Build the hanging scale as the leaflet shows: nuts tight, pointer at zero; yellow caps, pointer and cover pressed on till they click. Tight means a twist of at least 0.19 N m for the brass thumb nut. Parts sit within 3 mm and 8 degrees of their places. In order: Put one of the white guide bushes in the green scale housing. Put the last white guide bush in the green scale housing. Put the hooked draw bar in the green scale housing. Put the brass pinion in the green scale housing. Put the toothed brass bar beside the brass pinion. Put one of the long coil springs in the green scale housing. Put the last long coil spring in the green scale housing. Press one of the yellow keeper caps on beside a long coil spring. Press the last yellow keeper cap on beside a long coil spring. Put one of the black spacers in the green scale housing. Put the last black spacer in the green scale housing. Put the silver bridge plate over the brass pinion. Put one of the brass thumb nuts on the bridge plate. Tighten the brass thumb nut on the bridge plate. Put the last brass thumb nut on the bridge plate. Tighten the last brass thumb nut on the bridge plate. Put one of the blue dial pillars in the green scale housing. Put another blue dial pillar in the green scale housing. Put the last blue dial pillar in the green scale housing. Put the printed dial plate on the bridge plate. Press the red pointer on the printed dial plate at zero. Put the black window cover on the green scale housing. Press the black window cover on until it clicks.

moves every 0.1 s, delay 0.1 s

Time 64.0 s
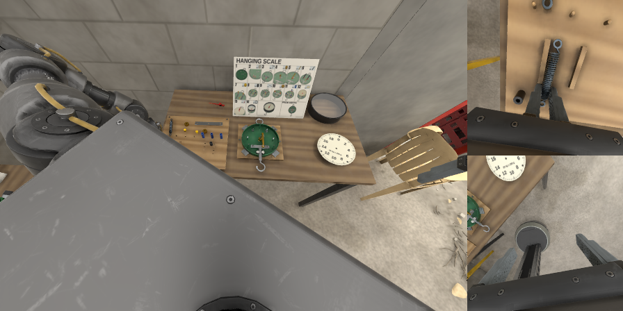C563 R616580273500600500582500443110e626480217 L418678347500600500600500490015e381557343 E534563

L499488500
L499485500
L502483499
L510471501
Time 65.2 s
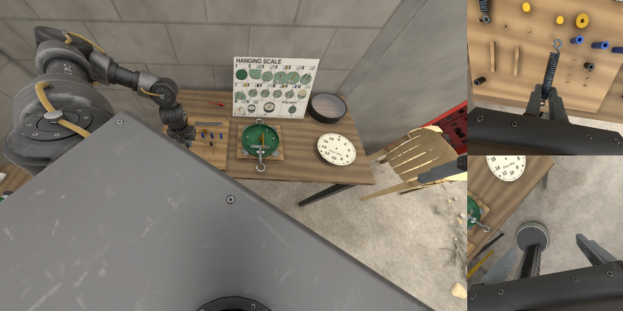C563 R616580273500600500582500443110e626480217 L450660351500600500600500491015e395558355 E534563

L557499507
L557500507
L557499508500499500500
L556499507
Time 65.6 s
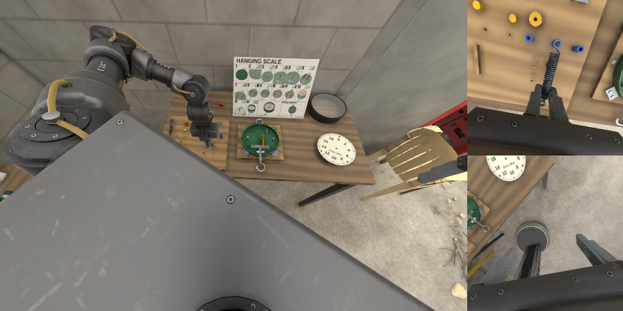C563 R616579273500600500582500443110e626480217 L473660354500600500600500491015e419562367 E534563

L557499507e558501512
L557500506
L558499507
L557499507
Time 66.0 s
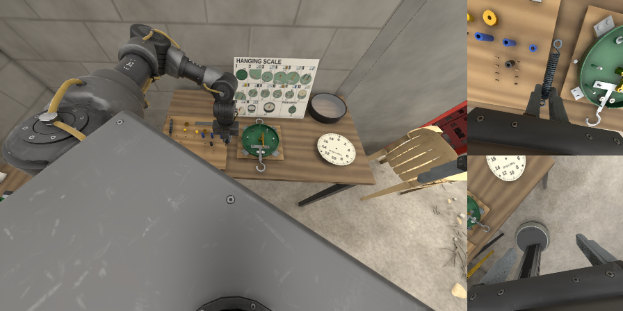C563 R616580273500600500582500443110e626480217 L497660357500600500600500492015e442564372 E534563

L556499507501499500500
L556500507
L557499507
L557499507
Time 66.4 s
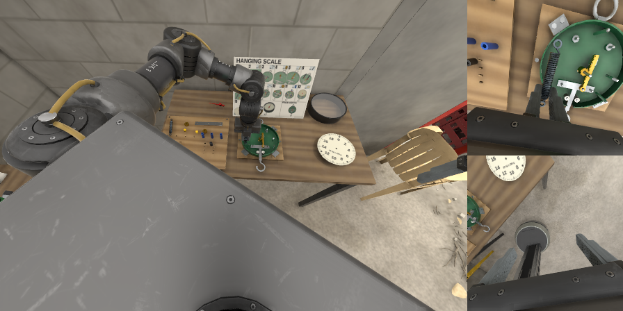C563 R616580273500600500582500443110e626480217 L519660360499600500600501493015e464565371 E534563

L556500507
L553504507500499499500
L546509506
L529515504
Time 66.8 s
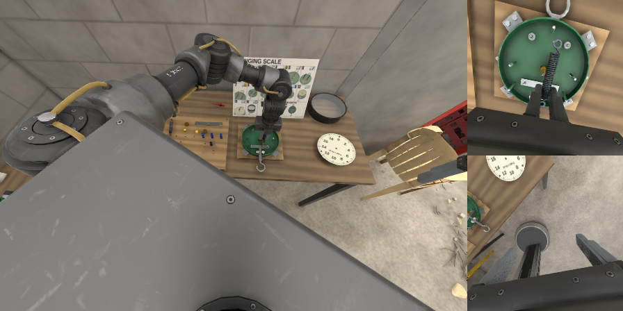C563 R616580273500600500582500443110e626480217 L541661363500600499600500494015e485566366 E534563

L511519501
L500518500
L498513501
L498509500
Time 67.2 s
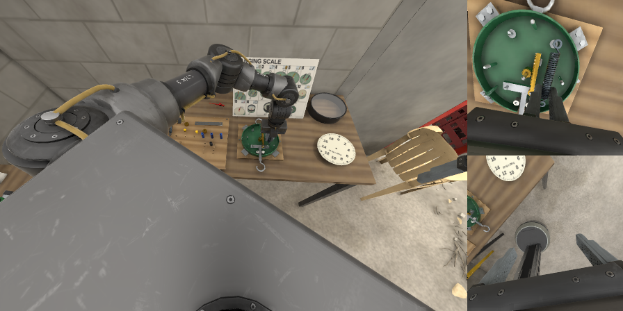C563 R616580273500600500582500443110e626480217 L547668363500600500600500494015e493570361 E534563

L499507500
L500504500
hold
hold
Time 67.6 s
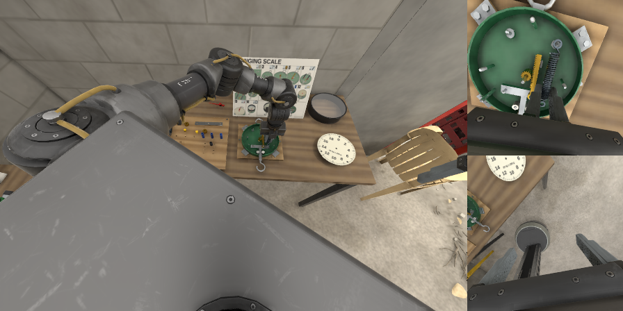C563 R616580273500600500582500443110e626480217 L546670363500600500600500494015e493572360 E534563

hold
L500502500
L500503500
L500504499
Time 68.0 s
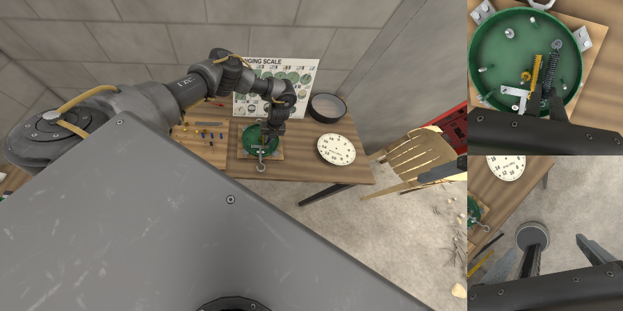C563 R616580273500600500582500443110e626480217 L547671363500600500600500494015e493572360 E534563

L500504500
L500504500
L500504500
L500507500
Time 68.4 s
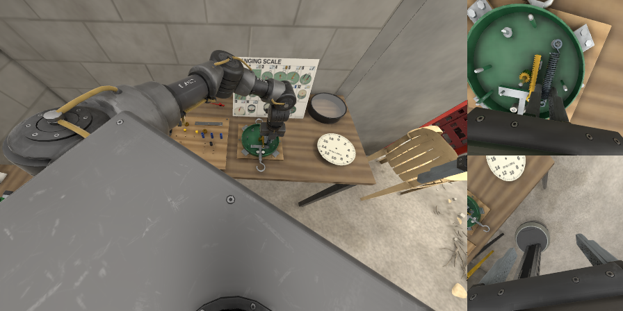C563 R616580273500600500582500443110e626480217 L546673363500600500600500494015e494573359 E534563

L500510500
L500508500
hold
hold
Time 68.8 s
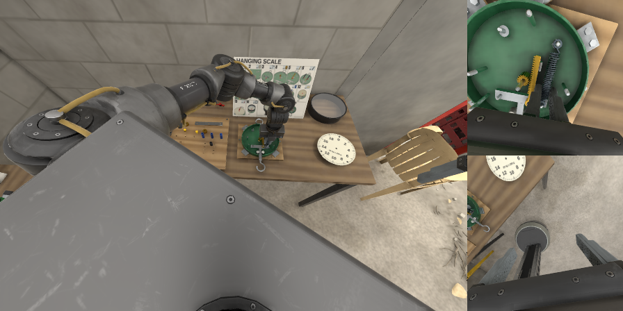C563 R616580273500600500582500443110e626480217 L546676363500600500600500494015e494575358 E534563

L500500500500500500510
L500500500500500500503
L500499500
L498493500
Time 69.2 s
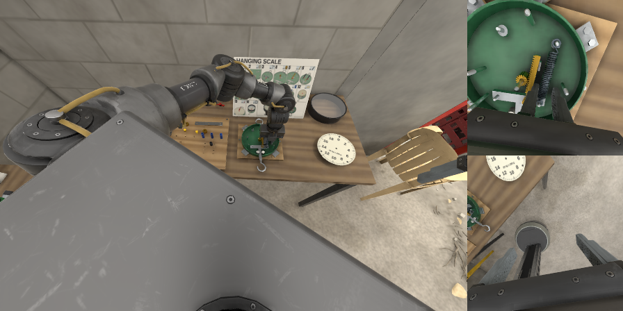C563 R616580273500600500582500443110e626480217 L547676363500600500600500494024e494575358 E534563

L499485500
L500474500e498481508
L497468501500500500508
L480471504
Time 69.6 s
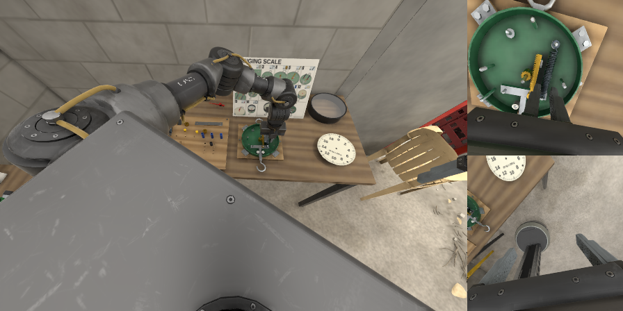C563 R616580273500600500582500443110e626480217 L547669363500600500600500494018e493572360 E534563

L460480507500499500500
L445491511500498501500
L440497512499498500500
L439500512499498500500
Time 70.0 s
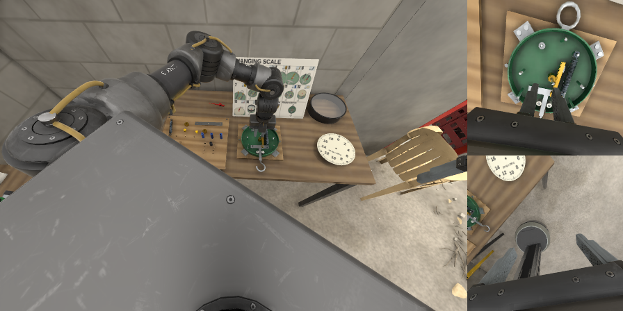C563 R616580273500600500582500443110e626480217 L530661366500600501600500496026e479566368 E534563

L441500511499498500500
L441500511500498501500e445493507
L442500511500498501500e447491504
L440500511500498500500
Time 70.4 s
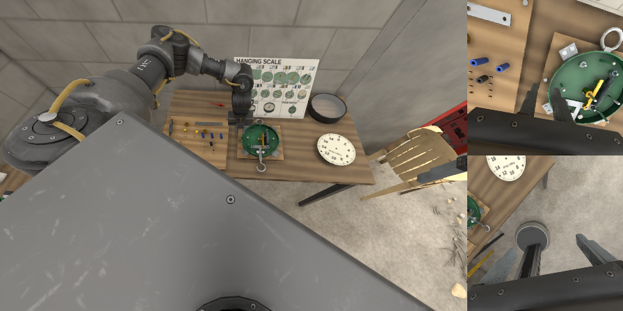C563 R616580273500600500582500443110e626480217 L506661371500600500600500498026e456564372 E534563

L440500511500498500500
L440500512500498500500
L440500512500498500500
L441500511499498500500
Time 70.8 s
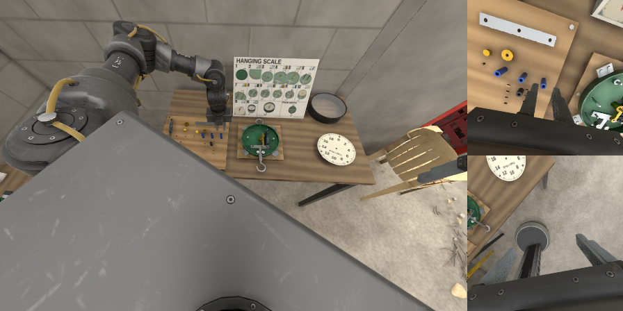C563 R616580273500600500582500443110e626480217 L483661376500600500600500501026e433561371 E534563

L440500511499497501500
L441500511
L441500511500498500500
L441500511500498500500e459491480
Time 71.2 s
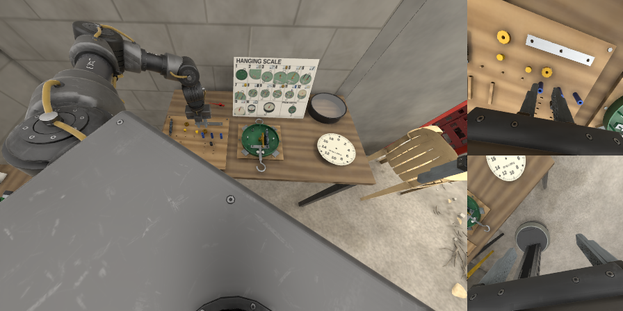C563 R616580273500600500582500443110e626480217 L458661381500600500600500504026e413559365 E534563

L441500512501498500500e463490480
L441500512501498500500e467492480
L441500511500498500500e469494479
L442503511500498500500e475495482
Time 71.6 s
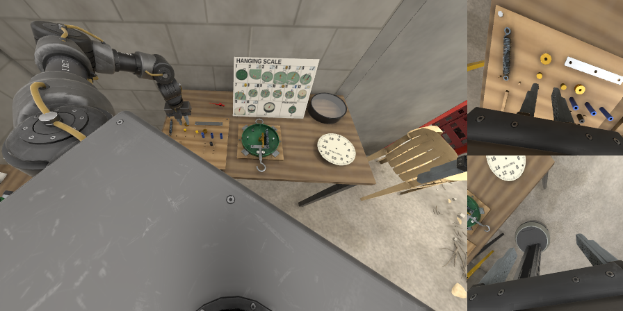C563 R616580273500600500582500443110e626480217 L435662385500600500600500507026e397556357 E534563

L445509511500498500500
L459519508500498500500
L475527505
L489524502
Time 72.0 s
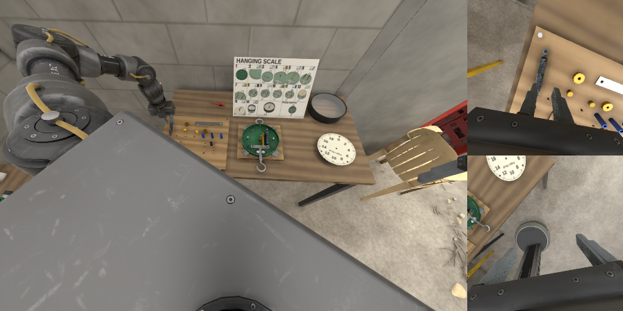C563 R616579273500600500582500443110e626480217 L415667389500600499600500510026e390555352 E534563

L498514501
L500505500
hold
hold
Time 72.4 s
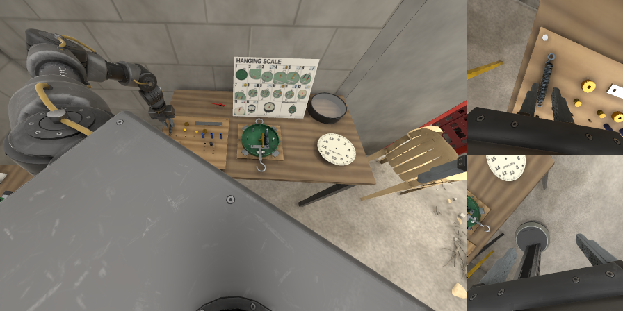C563 R616580273500600500582500443110e626480217 L413672389500600499600500510026e391558353 E534563

hold
hold
L500506500
L499511500
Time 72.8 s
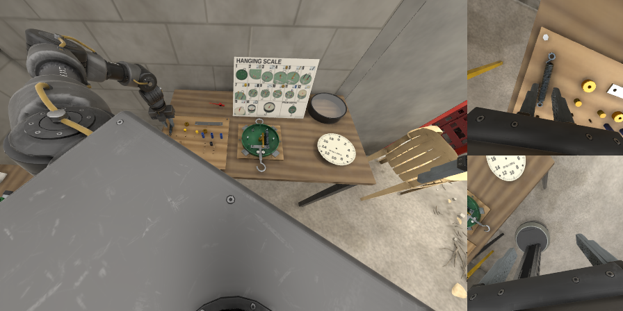C563 R616579273500600500582500443110e626480217 L413672390500600500600500510026e392558353 E534563

L498514500
L499513500
hold
hold
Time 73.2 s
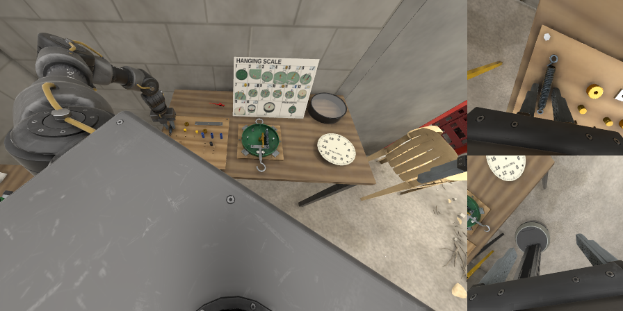C563 R616579273500600500582500443110e626480217 L413678389500600499600500510026e394561354 E534563

L500500500
L500500500501500500474
hold
L500500500500500500500
hold
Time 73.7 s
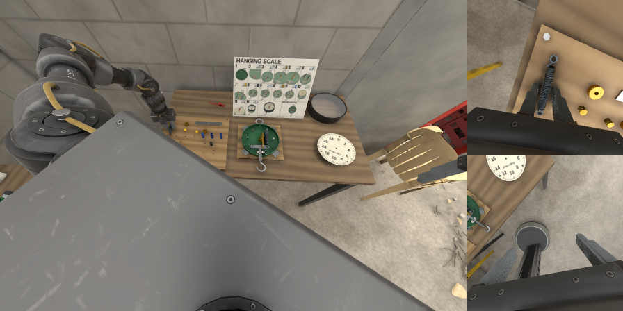C563 R616580273500600500582500443110e626480217 L413678390500600500600500510025e394561354 E534563

hold
hold
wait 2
L500494499
L500489499
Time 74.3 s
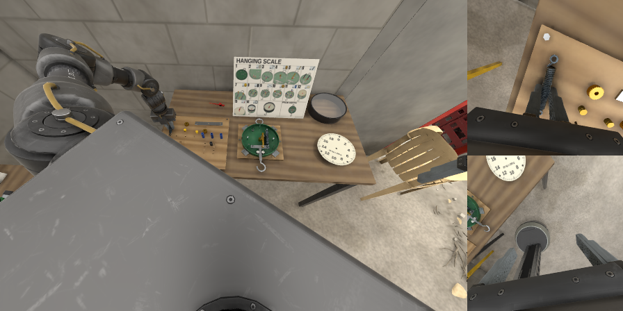C563 R616580273500600500582500443110e626480217 L413678390500600500600500510015e394561354 E534563

L500490500
L501490500
L505477499
L513461498
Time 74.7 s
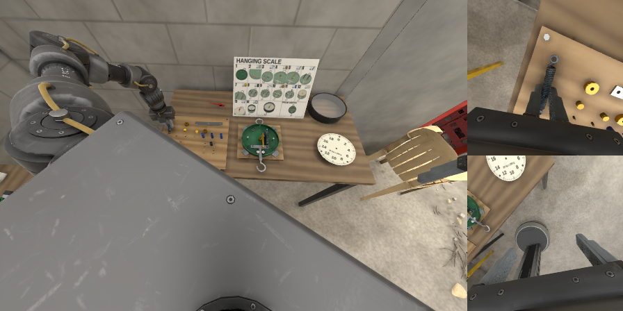C563 R616579273500600500582500443110e626480217 L413673389500600500600500510015e392559353 E534563

L528463495500501500500
L544476492499502500500
L554490491499502500500
L557497492500502500500e528502521
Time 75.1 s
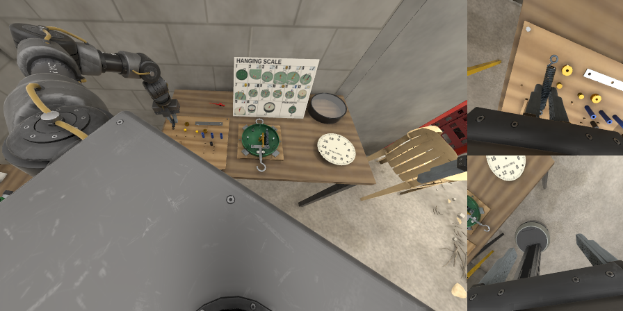C563 R616579273500600500582500443110e626480218 L426661388500600500600500508015e390554353 E534563

L558500491500502500500
L558499490500503500500
L557500489
L557499490500502500500
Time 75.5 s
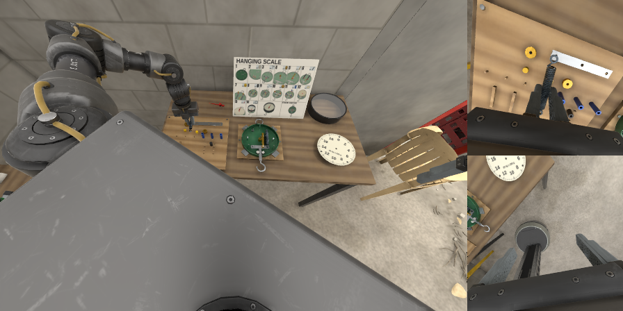C563 R616580273500600500582500443110e626480217 L449661383500600500600500505015e402556360 E534563

L558499490500503500500
L558499490500503500500
L557500490500502500500e549505516
L556500490500502500500e551503514
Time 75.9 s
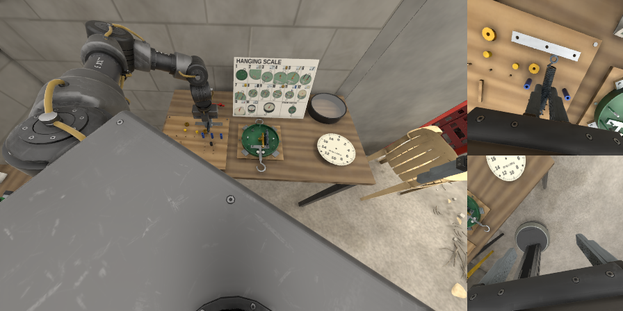C563 R616580273500600500582500443110e626480217 L472661379500600500600500502015e419559368 E534563

L557499490500502500500
L557499490500503500500
L557499490
L556500490500502500500
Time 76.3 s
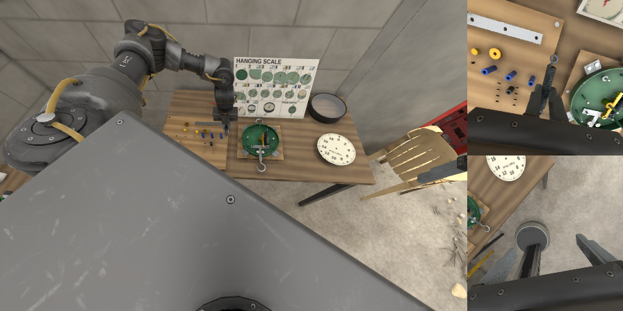C563 R616580273500600500582500443110e626480217 L495660375500600500600500498015e440561372 E534563

L558499490500502499500
L556500491500503499500
L553504491
L546509492501502500500
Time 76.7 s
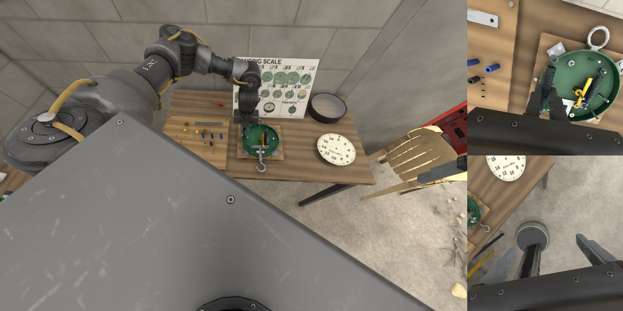C563 R616580273500600500582500443110e626480217 L518661371500600500600500495015e461564372 E534563

L530515495
L512519498
L500517500
L497512500
